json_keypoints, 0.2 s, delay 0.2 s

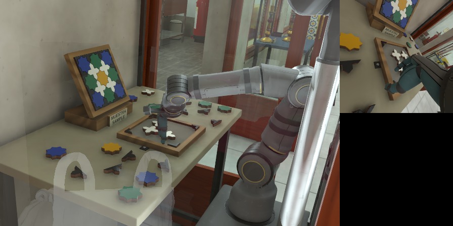R 352 42 60, 1 -1 -100, 59 -81 1, 27, tips 13 12 104, 13 67 105, 5 36 62. Base. Camera -79 933 533, 39 -84 -37, -89 -45 8
{"arm": {"points": [350.9, 43.3, 179.7, 338.0, 61.3, 59.4, 365.8, 23.2, 60.0], "thumb": [12.9, 11.8, 104.3], "index": [13.0, 66.8, 105.4], "middle": [5.3, 36.4, 62.4]}, "base": [0.0, 0.0, 0.000]}

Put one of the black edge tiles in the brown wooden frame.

{"arm": {"points": [309.7, 113.4, 156.8, 297.7, 133.4, 36.7, 322.6, 93.4, 36.8], "thumb": [13.0, 11.9, 104.3], "index": [13.1, 66.9, 105.4], "middle": [5.1, 36.6, 62.3]}}
